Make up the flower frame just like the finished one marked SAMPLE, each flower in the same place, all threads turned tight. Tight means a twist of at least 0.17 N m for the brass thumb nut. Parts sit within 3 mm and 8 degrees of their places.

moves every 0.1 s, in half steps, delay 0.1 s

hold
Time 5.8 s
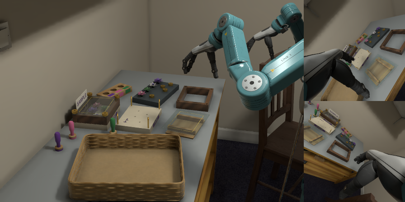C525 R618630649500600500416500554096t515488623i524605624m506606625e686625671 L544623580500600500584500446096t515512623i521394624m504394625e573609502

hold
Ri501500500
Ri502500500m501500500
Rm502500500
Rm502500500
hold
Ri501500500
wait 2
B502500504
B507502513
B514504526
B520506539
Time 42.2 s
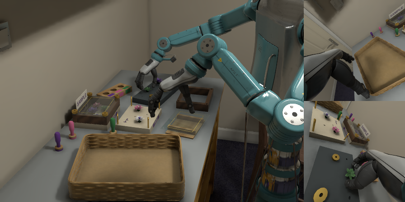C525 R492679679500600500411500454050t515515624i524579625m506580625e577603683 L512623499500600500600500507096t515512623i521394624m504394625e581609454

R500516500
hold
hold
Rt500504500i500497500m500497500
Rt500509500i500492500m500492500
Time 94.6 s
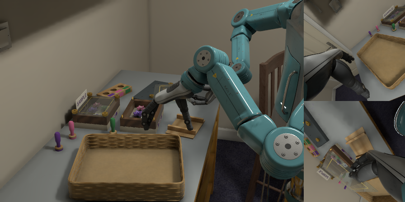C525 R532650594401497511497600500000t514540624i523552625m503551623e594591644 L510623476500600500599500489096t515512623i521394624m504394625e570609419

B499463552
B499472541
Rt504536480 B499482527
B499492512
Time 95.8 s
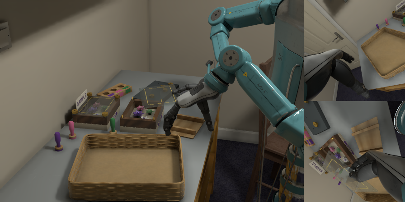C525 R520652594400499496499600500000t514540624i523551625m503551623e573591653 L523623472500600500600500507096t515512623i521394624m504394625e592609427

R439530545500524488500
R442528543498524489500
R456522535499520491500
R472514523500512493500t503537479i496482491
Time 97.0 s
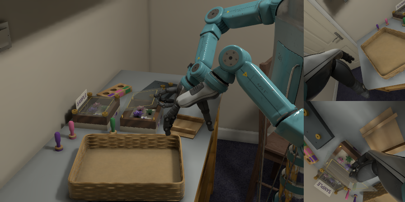C525 R503662608403514521514599497000t513540624i523551625m503552623e569591649 L522623472500600500600500507096t515512623i521394624m504394625e592609427

R496506500499504494500
hold
hold
hold
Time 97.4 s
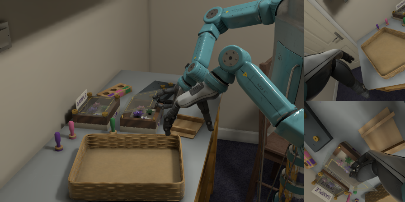C525 R502663609405519524519598496000t513540624i523551625m503552623e568590647 L522623472500600500600500507096t515512623i521394624m504394625e592609427

R498502501
R497506502
R497510499
R500514500t502537480
R500514500
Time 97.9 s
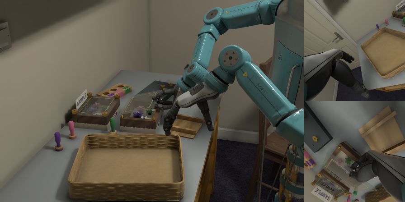C525 R501665609405519524519598496000t513540624i523551625m503552623e567591647 L522623472500600500600500507096t515512623i521394624m504394625e592609427

R500514500501500497500
R502510499498500489500
R502506499496498482500
R498504501495498477500
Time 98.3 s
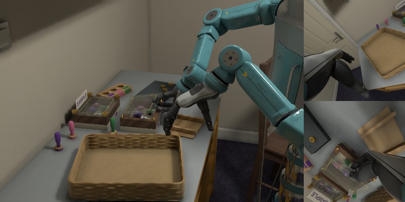C525 R501668609406524524523597495000t513540624i523551625m503552624e567592646 L522623472500600500600500507096t515512623i521394624m504394625e592609427

R498504501495498473500t502536479i496481490m502486492e487472499
R500504500494496471500
R500504500494496471500
R499506503494498471500t502535480m500487493
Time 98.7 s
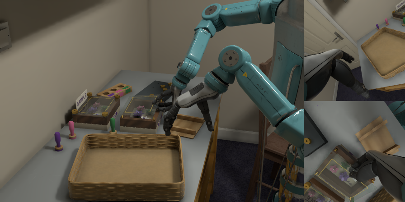C525 R502669609412543520542590491000t513541623i522553625m505553625e565587646 L522624472500600500600500507096t515512623i521394624m504394625e592609427

R500506500494498471500
R500506500496498474500
R500506500497498481500
R500504500497498488500t502533481i496477489m500485491
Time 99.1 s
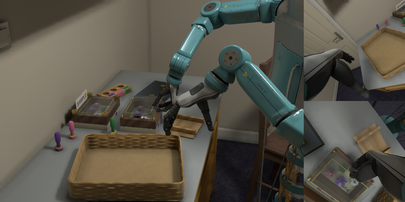C525 R502671609421558517557581488000t513542623i522555626m505554625e563584645 L523623472500600500600500507096t515512623i521394624m504394625e592609427

hold
hold
Rm497489494
hold
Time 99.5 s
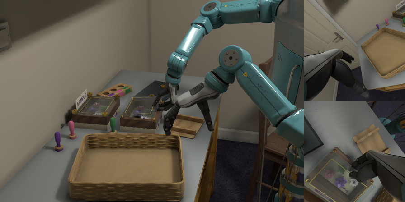C525 R502671609422560515559580487000t514541623i524554626m508554625e563583645 L523623472500600500600500507096t515512623i521394624m504394625e592609427

R503504501
R504504500t502534481m499485491
hold
R507502500
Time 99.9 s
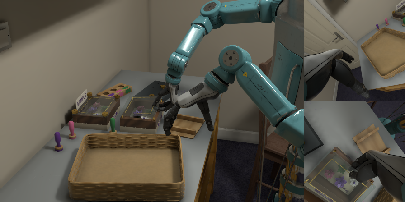C525 R502671609422560515559580487000t514541623i524554626m506554625e563583645 L523623472500600500600500507096t515512623i521394624m504394625e592609427

Rm498487492
hold
R501502502
Rt503533482m499485491
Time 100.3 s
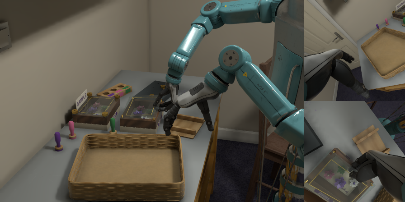C525 R502671609422561516559579488000t513542623i524553625m506554626e563583645 L522623472500600500600500507096t515512623i521394624m504394625e592609427

R500502500
Rm500483490
Rm503480487
hold
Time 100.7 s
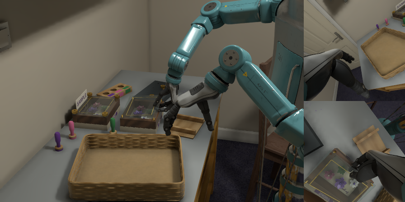C525 R502671609422561516560579488000t512541623i524553625m504554626e563583645 L523623472500600500600500507096t515512623i521394624m504394625e592609427

R500502500502500499500i494478489m499485491
R500498500503500505500
R500496500504500510500
R500492500505502516500t504534482m497487493
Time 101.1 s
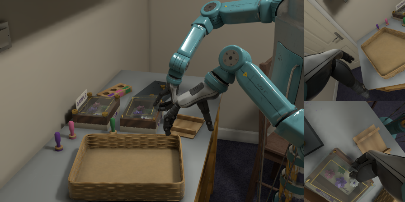C525 R502671609420558517557582489000t513541623i524553625m508554625e563584645 L522623472500600500600500507096t515512623i521394624m504394625e592609427

R500490500506502520500
R499490498506502520500m498486492
R499490498506502520500t505533482m499483490
R499488498505502523500
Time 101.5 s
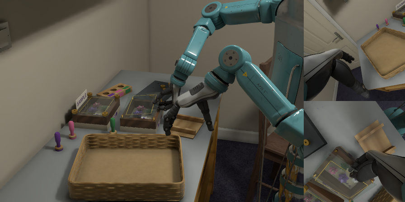C525 R502668609413545520544589491000t512542623i524552625m509554625e565585646 L523623472500600500600500507096t515512623i521394624m504394625e592609427

R499488498505502523500m496488493
R499490498505502523500
R499490498507502522500t507533482i495482490m496486492
R500492500504502518500m496484491
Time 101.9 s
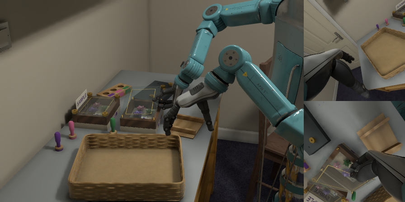C525 R501665609407529523529596494000t511542623i523550625m509555626e566587647 L522623472500600500600500507096t515512623i521394624m504394625e592609427

R499494498504502514500
R500496500504500510500t509533482i496483491m497482490
Rm496484491
hold
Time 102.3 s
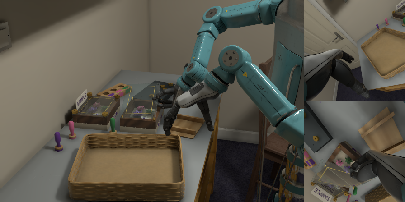C525 R501664609405520524520598496000t510542623i522550624m509555625e566589647 L522623472500600500600500507096t515512623i521394624m504394625e592609427

Rt511533482i497484492m497482489
Rm501479487
R500502500499500494500
R501506502497500488500m498482489
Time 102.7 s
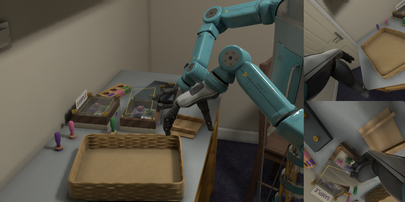C525 R501664609405521524520598496000t510542623i523550625m507555625e567590647 L522623472500600500600500507096t515512623i521394624m504394625e592609427

R501506502495500484500
R501506502496498482500e496482500
R501506502496498482500
R501508502496498482500t512534482i496482491
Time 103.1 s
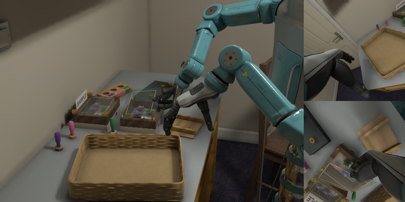C525 R502666609409534522533594493000t511542623i523551625m506554625e566586647 L522623472500600500600500507096t515512623i521394624m504394625e592609427

R503510501496498482500
R500508500496498482500
R500508500496498479500
R502508499496498479500
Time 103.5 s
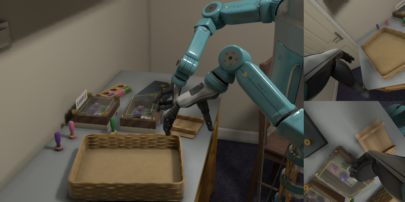C525 R502668609413545520544589490000t512542623i523552626m506554625e565585647 L522623472500600500600500507096t515512623i521394624m504394625e592609427

R502508499496498482500i496479489
R501508502496498482500
R501508502496498482500
R503506501498498485500
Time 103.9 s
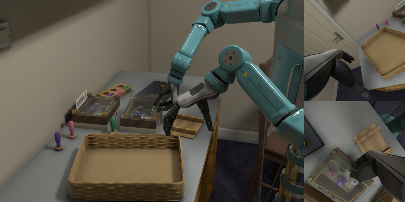C525 R502670609420557517556582488000t512542623i523553626m506554625e564583646 L523623472500600500600500507096t515512623i521394624m504394625e592609427

R502504499499498491500
Rt511533482m498481488
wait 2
R503504501
R503504501500502496500
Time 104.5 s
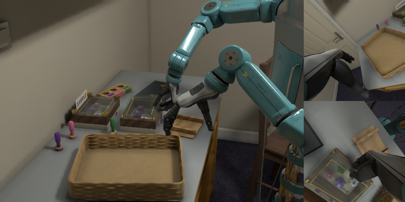C525 R502671609422560516559580488000t513542623i523554626m507554625e563583645 L523623472500600500600500507096t515512623i521394624m504394625e592609427

hold
R503502498502502496500
R503502498502502496500
R503504498501502497500
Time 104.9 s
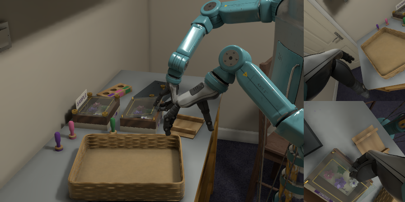C525 R503671608422561517559579487000t513542623i523554626m507554625e563583645 L522623472500600500600500507096t515512623i521394624m504394625e592609427

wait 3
R503500501
Rt509526488i497483493m498486491
Rt503509497i499494498m499495497
Rt500499500i499500500m499500500
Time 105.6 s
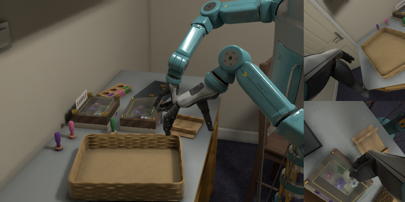C525 R503671608422561517559579486000t513542623i523554626m508554625e563583645 L522623472500600500600500507096t515512623i521394624m504394625e592609427

Ri499501500m498501500
Rt500499500i500501500m500502500
Rt500499499i500502499m500502499
Rt501496500i500505499m500505499
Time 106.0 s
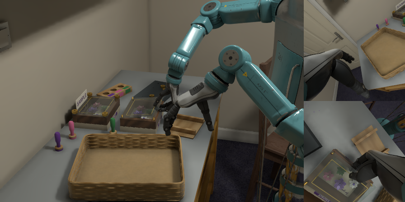C525 R503671609423562517560579487002t513539624i523556626m507556626e563583644 L522623472500600500600500507096t515512623i521394624m504394625e592609427

Rt502494500i500505499m499505499
Rt502495501i501503500m499505500
Rt501498500
Rt501500500m500503501
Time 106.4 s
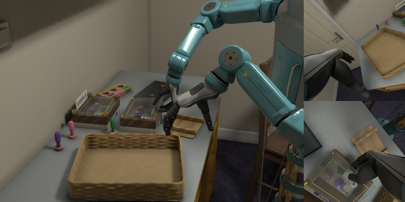C525 R503671609423562517560579487013t515533624i523561625m506560624e563583644 L523623472500600500600500507096t515512623i521394624m504394625e592609427

R504502500
R511502498i500499500
R512502497
R512502497m500502501
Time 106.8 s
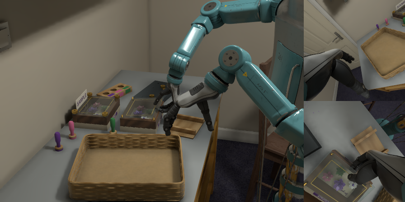C525 R505671608423562517560579486013t515534624i524561626m506562625e563583645 L522623472500600500600500507096t515512623i521394624m504394625e592609427

R511502498m500501501
R511504498m500500501
R509504499m500498500
R509504499
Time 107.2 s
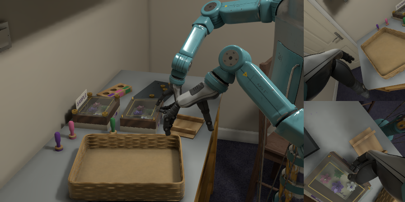C525 R507672608423562517560579486013t515534624i524560626m506562626e564583645 L522623472500600500600500507096t515512623i521394624m504394625e592609427

R513502499
R519496497
R517478497e504482510
R511458498
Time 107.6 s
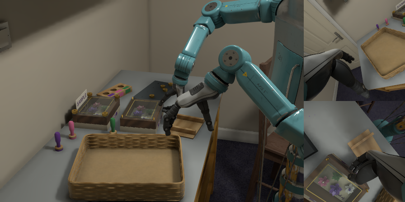C525 R510671607423562517560579487012t515534624i523560626m506561626e565583647 L522623472500600500600500507096t515512623i521394624m504394625e592609427

R506452499
R504458500
R500474500
hold
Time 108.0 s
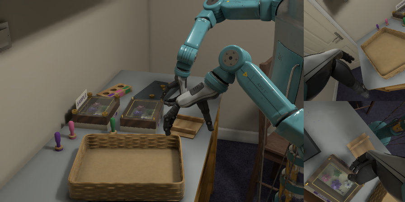C525 R511662607423562517560579487012t515534624i523560626m506561626e566578649 L523623472500600500600500507096t515512623i521394624m504394625e592609427

R499500498
hold
hold
hold
R499500506497508499500t500494501i500506500m500506500
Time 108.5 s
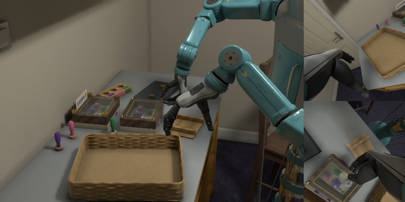C525 R511662607423562517560579487012t515534624i523560626m506561626e566578649 L522623472500600500600500507096t515512623i521394624m504394625e592609427

R496500509495518496500t500488501i500512500m500511500
R495500515492528495500m500511500
R493500516491534494500
R493500519490536495500
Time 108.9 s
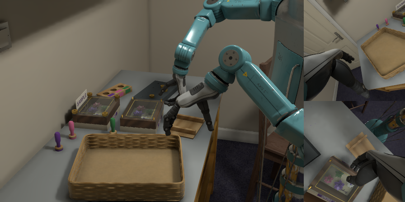C525 R511662609427564524560577477031t515524625i523570626m506570626e566578650 L522623472500600500600500507096t515512623i521394624m504394625e592609427

R493500519490536495500
R491500520490538495500
R491500520491538494500
R491500520491536494500
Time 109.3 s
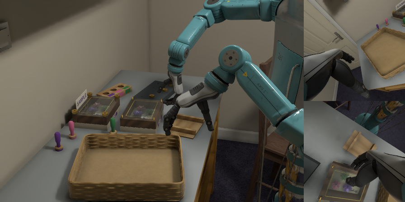C525 R510662614438569538553572455036t515522625i524572626m506573626e566579650 L522623472500600500600500507096t515512623i521394624m504394625e592609427

R491500520489536493500
R489500521489536493500
R490500522490536495500
R491500520491538494500e495496496
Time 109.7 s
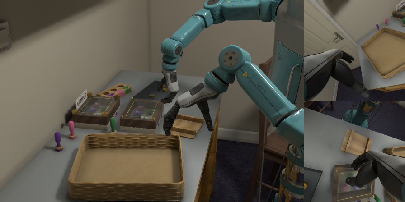C525 R508662618454575547542565437036t515522625i524572626m506573626e566580650 L522623472500600500600500507096t515512623i521394624m504394625e592609427

R492500521491538494500
R489500521490536495500
R490500522490536495500
R490500522490536495500
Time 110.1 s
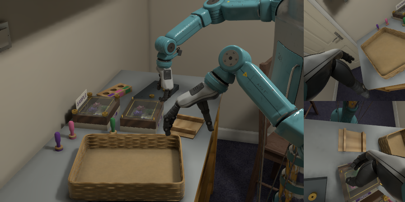C525 R507663623471581552526559423036t515522625i524572626m506573626e566580649 L522623472500600500600500507096t515512623i521394624m504394625e592609427

R490500522491536494500
R490500522491538494500
R490500522490538495500
R492500524490536495500
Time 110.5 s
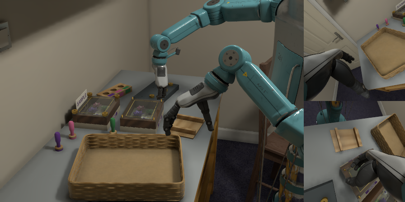C525 R506663628489585551506552415036t515522625i524572626m506573626e566581649 L522623472500600500600500507096t515512623i521394624m504394625e592609427

R492500524490536495500
R492502524490536495500
R492502524491536496500
R492500524491536501500
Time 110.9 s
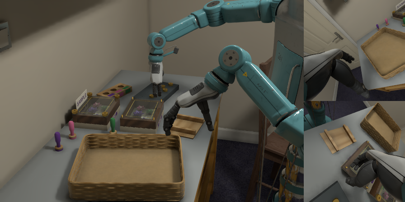C525 R504663633508590544481544412036t515522625i524572626m506573626e566583648 L522623472500600500600500507096t515512623i521394624m504394625e592609427

R492500524492538505500
R494500525492538505500e512494516
R494500525493536507500
R492500524491536508500
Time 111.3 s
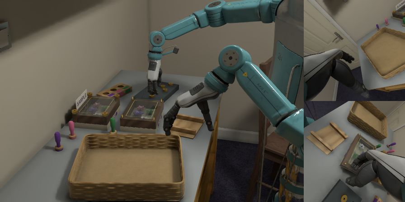C525 R503663637516592536459539417036t515522625i524572626m506573626e568583650 L523623472500600500600500507096t515512623i521394624m504394625e592609427

R493502523491538508500
R494502525493538507500
R494500525493536507500
R496502524491536508500
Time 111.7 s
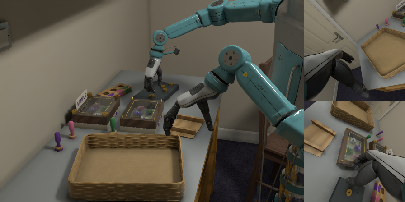C525 R502663642519595525436531430036t515522625i524572626m506573626e571583654 L523623472500600500600500507096t515512623i521394624m504394625e592609427

R495504522491536508500
R496504524491536508500
R496504524493538507500
R496506524494538509500
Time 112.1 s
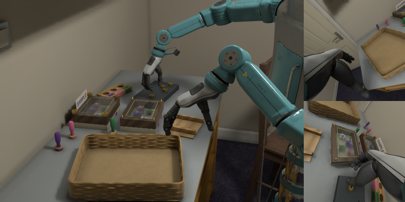C525 R501664647519597513418523448036t515522625i524572626m506573626e576583657 L522623472500600500600500507096t515512623i521394624m504394625e592609427

R496508524496536509500
R495510527497536511500e514492510
R496512524497536511500
R496512524499538510500
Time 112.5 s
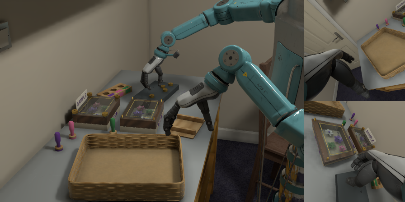C525 R500666652515599505405516472036t515522625i524572626m506573626e579583660 L522623472500600500600500507096t515512623i521394624m504394625e592609427

R498516523499538510500
R496512519499536513500
R497512518499536513500
R497514521499538510500
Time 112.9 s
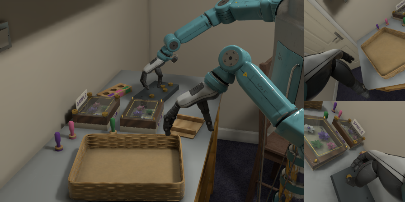C525 R499669656508600501400508499036t515522625i524572626m506573626e581582661 L522624472500600500600500507096t515512623i521394624m504394625e592609427

R496518524499536510500
R496520519500526507500
R497522511500516504500
hold
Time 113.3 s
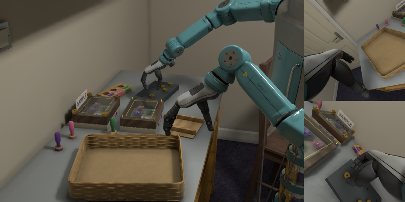C525 R498672660501600499403501522036t515522625i524572626m506573626e582584661 L522623472500600500600500507096t515512623i521394624m504394625e592609427

hold
R500500500
hold
R500504500
R500514500500502500500
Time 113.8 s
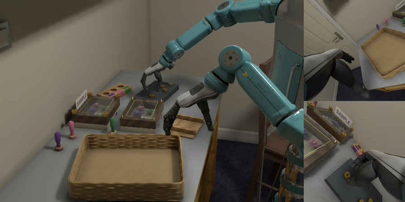C525 R498674661500600500403500525036t515522625i524572626m506573626e581585661 L522623472500600500600500507096t515512623i521394624m504394625e592609427

R501524502501502502500
R501526502
R498524501
R500524500
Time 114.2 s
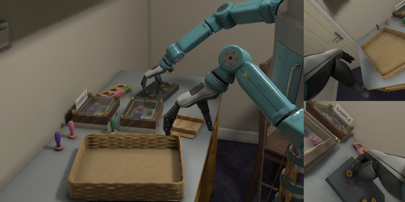C525 R498678661500600500404500526036t515522625i524572626m506573626e580588659 L522623472500600500600500507096t515512623i521394624m504394625e592609427

R500520500
R500512500
hold
R500500500
